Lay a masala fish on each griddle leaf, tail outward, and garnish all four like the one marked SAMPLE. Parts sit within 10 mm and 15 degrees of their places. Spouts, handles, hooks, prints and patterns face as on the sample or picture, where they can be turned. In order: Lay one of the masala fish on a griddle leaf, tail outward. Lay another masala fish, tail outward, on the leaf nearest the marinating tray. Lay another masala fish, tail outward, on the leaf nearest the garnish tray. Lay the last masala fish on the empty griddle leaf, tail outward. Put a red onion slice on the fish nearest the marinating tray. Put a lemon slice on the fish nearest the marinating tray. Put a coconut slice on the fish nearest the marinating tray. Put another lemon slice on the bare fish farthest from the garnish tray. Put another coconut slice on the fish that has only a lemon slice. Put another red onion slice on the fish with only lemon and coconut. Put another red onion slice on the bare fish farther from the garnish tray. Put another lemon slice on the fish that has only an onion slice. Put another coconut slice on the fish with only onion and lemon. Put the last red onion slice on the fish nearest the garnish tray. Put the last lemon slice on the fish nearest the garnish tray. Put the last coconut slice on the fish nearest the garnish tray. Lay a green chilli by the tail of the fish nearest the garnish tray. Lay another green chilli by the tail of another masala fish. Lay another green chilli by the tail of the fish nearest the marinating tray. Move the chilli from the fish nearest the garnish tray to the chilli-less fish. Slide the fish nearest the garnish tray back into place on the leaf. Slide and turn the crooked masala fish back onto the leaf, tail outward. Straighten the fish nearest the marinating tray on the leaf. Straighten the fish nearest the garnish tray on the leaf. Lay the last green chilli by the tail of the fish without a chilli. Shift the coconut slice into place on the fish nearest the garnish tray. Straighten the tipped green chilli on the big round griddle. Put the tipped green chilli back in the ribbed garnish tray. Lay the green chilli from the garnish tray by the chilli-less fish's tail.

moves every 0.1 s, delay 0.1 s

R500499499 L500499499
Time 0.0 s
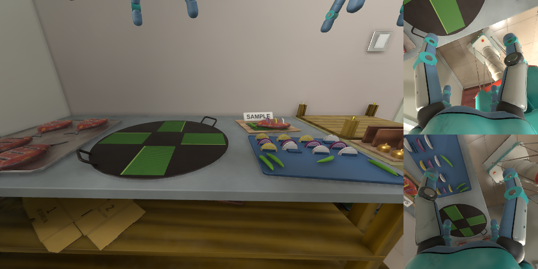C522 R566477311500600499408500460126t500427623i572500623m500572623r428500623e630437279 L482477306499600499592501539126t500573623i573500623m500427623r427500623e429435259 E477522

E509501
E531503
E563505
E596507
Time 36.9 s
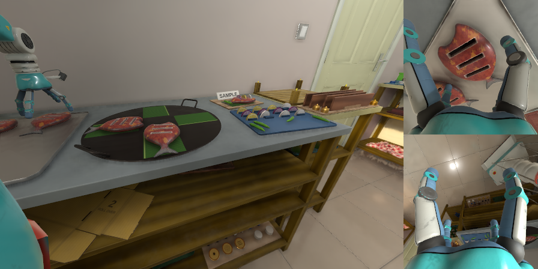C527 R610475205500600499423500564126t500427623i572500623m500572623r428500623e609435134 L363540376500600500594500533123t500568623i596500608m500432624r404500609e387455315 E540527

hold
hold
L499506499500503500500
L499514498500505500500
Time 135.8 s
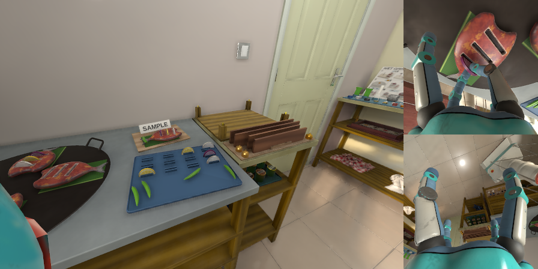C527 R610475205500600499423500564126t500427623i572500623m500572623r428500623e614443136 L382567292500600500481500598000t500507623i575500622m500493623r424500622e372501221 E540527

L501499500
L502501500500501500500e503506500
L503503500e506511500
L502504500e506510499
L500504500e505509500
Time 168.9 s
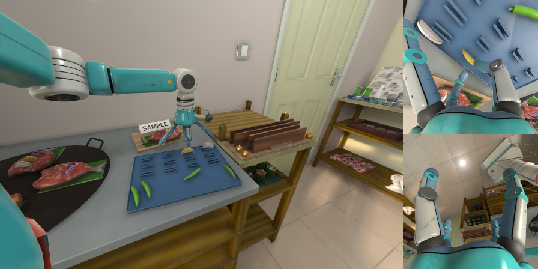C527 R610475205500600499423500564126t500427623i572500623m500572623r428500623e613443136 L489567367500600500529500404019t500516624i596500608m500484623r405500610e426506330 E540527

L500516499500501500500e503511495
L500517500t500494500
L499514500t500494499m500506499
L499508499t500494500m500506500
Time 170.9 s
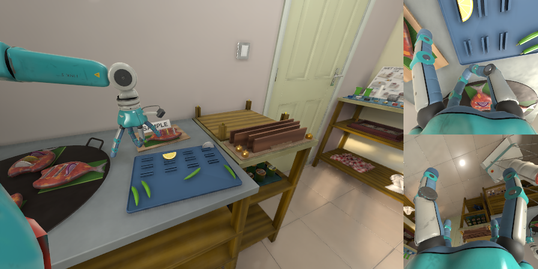C527 R610475205500600499423500564126t500427623i572500623m500572623r428500623e613443136 L447562353501600500580500439000t500505623i587500616m500494623r413500616e387492314 E540527

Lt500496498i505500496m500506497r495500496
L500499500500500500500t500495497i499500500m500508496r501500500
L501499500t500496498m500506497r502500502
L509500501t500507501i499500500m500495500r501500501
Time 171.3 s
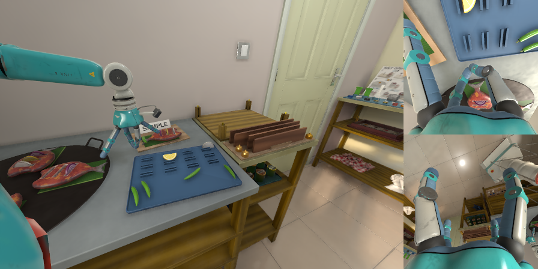C527 R610475205500600499423500564126t500427623i572500623m500572623r428500623e613443136 L446562353501600500580499440000t500504623i594500610m500495624r406500610e387493314 E540527

L519501504500500501500t500519501i502500498m500478501r498500499
L528502507t500533501m500470500r498500498
L531503508500498500500t500524499
L526503506500491500500t500515498m500483499r498500498
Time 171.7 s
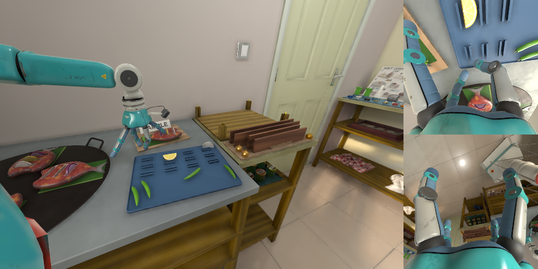C527 R610475205500600499423500564126t500427623i572500623m500572623r428500623e613443136 L456564355500600500580500440038t500527625i595500609m500476624r406500610e396500319 E540527

L519502504500484500500r497500497
L515501503500480500500i501500500
L513501503500478500500t500501500
L512502503500476500500i501500500r498500498
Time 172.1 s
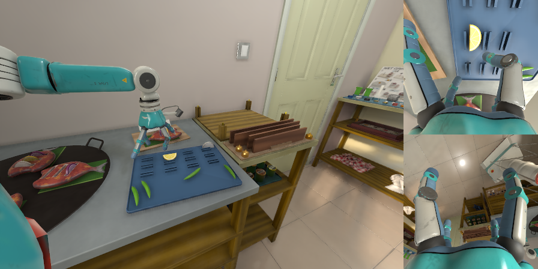C527 R610475205500600499423500564126t500427623i572500623m500572623r428500623e613443136 L464565357500600500591500458058t500536623i595500609m500464623r406500611e401504321 E540527

L511502502501476500500
L511503502501477500500
L511503502500477499500e513514499
L510505502500476500500i501500499r498500498
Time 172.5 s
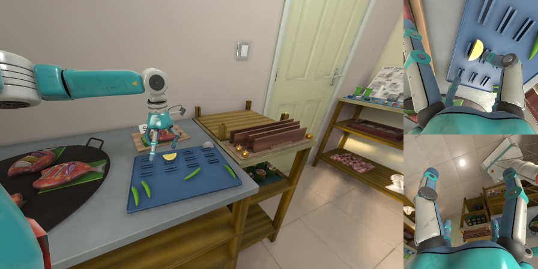C527 R610475205500600499423500564126t500427623i572500623m500572623r428500623e613443136 L469566358500600500600500493059t500536623i595500609m500464623r407500611e407508322 E540527

L507507502500478500500
L504506501500484500500
L501503500500490500500r498500498
L500501499501495500500
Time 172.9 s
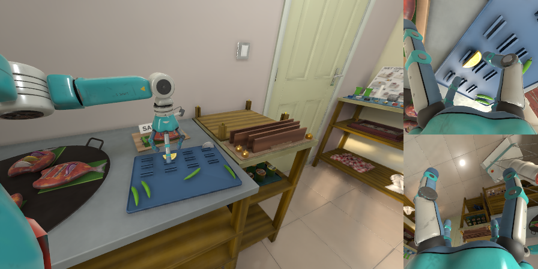C527 R610475205500600499423500564126t500427623i572500623m500572623r428500623e613443136 L472569359500600499597500525059t500536623i595500610m500464623r408500612e411513321 E540527

Lr498500498
Lr498500498
Lr498500498
L499500500t500499500m500503500r495500496
L500506500t500495499i500500499m500508498r496500496
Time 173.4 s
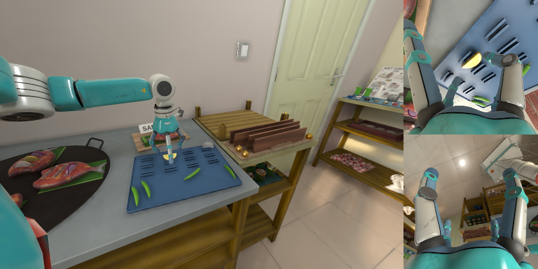C527 R610475205500600499423500564126t500427623i572500623m500572623r428500623e613443136 L473570359500600500596500529059t500536623i595500610m500464623r410500613e411513321 E540527

L501511500t500499500i501500499m500502500r495500495
L501513500i502500498m500499500
L499512500r497500498
L499508500
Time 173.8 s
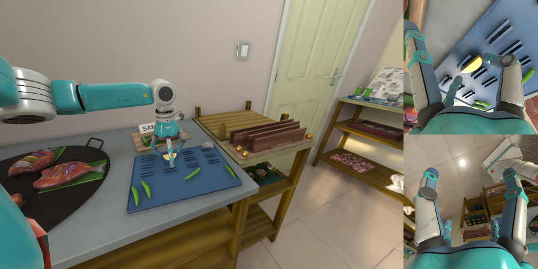C527 R610475205500600499423500564126t500427623i572500623m500572623r428500623e613443136 L473574359500600500596500529053t500534623i594500611m500467623r405500610e412515320 E540527

L498504499i503500497m500499500
L497501498
L496499498
L496498499i502500498
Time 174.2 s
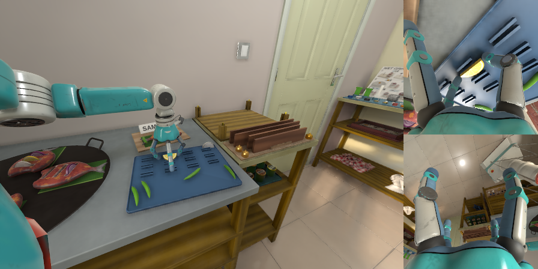C527 R610475205500600499423500564126t500427623i572500623m500572623r428500623e613443136 L472577359500600500596500529056t500535623i594500610m500465623r403500608e412516320 E540527

L496499499
hold
hold
Li502500498
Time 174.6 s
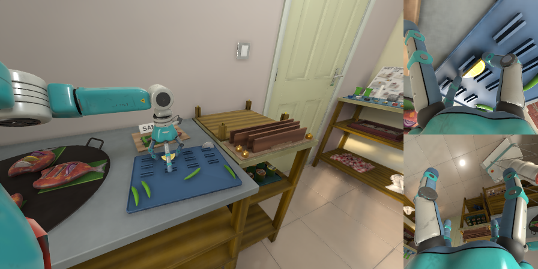C527 R610475205500600499423500564126t500427623i572500623m500572623r428500623e613443136 L471577358500600500596500529056t500535623i594500611m500465623r404500608e411516319 E540527

Lt500499500i503500497m500501500
L501498500500497500500t500495500m500505500
L503498500500492500500i503500497
L503499499500492500500t500495500m500505500
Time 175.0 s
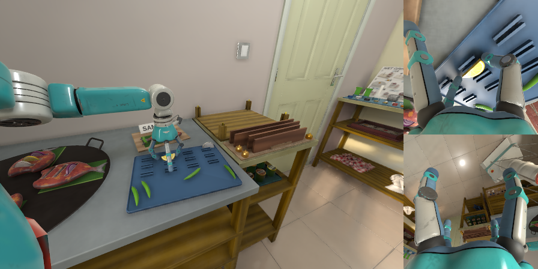C527 R610475205500600499423500564126t500427623i572500623m500572623r428500623e613443136 L471577359500600500595500532052t500532623i593500611m500467623r404500608e411516319 E540527

Lt500498500m500502500
Lt500496499i503500498m500506499r501500501
Lt500493498i501500500m500511497r504500503
Lt500492497i497500503m500512496r505500504
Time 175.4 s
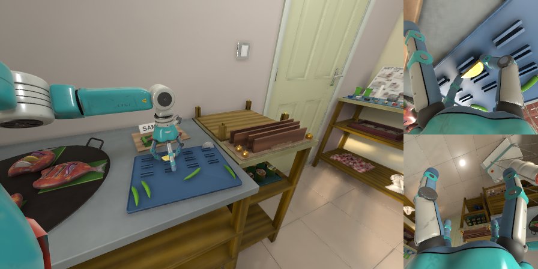C527 R610475205500600499423500564126t500427623i572500623m500572623r428500623e613443136 L472577358500600500593500537046t500529623i594500611m500470623r404500609e412516319 E540527

Lt500492497i494500505m500512496r505500504
L500498500t500494498i493500505m500507498r505500504
L500496500t500498500i495500504m500500501r505500504
L500492499t500500501i498500502m500498502r505500504
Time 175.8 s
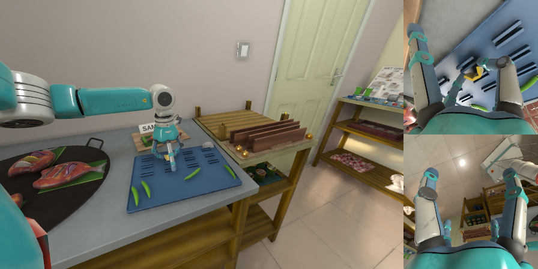C527 R610475205500600499423500564126t500427623i572500623m500572623r428500623e613443136 L472577358500600500593500537029t500523621i588500615m500480620r410500613e412516319 E540527

L501487497t500503502m500494503r504500503
L506483490i504500497r499500499
L511483482i506500495r496500497
L516488473500502500500i507500494r494500496e503507497
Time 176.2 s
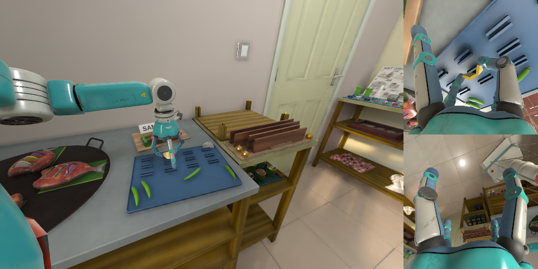C527 R610475205500600499423500564126t500427623i572500623m500572623r428500623e613443136 L474572355500600500593500537038t500525623i588500616m500474623r413500616e411515320 E540527

L521494465499503500500i506500495r495500496
L524498461499502500500r497500497
L525499461500502500500r497500497
L524499460500503500500
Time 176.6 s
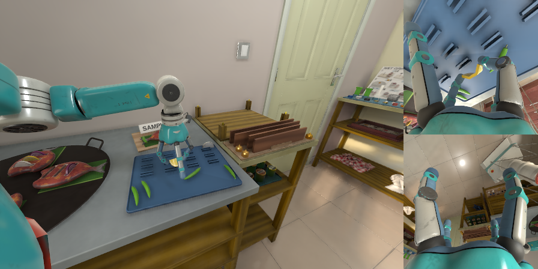C527 R610475205500600499423500564126t500427623i572500623m500572623r428500623e613443136 L483569340500600500594500534039t500526623i592500612m500474623r410500613e414519318 E540527

L524499460500503500500m500501499
L522501464500503500500
L519503470e515504501
L513505478e510502502
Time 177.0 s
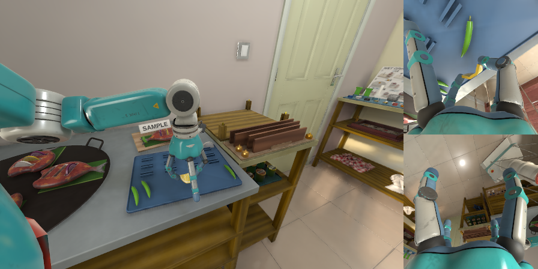C527 R610475205500600499423500564126t500427623i572500623m500572623r428500623e613443136 L494570322500600500596500530039t500526623i593500612m500474623r409500613e423524317 E540527

L507508487499501500500
L504506493
L501501498500501499500
hold
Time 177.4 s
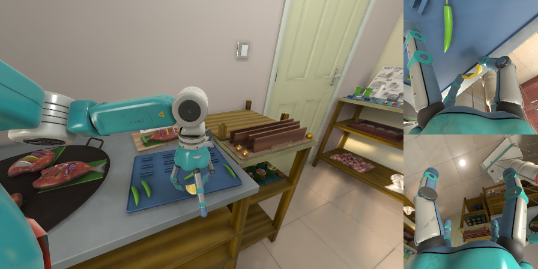C527 R610475205500600499423500564126t500427623i572500623m500572623r428500623e613443136 L497573318500600499596500528039t500526623i593500612m500474623r409500613e424525317 E540527

hold
hold
L499501500
L499503501i502500498
L500504501
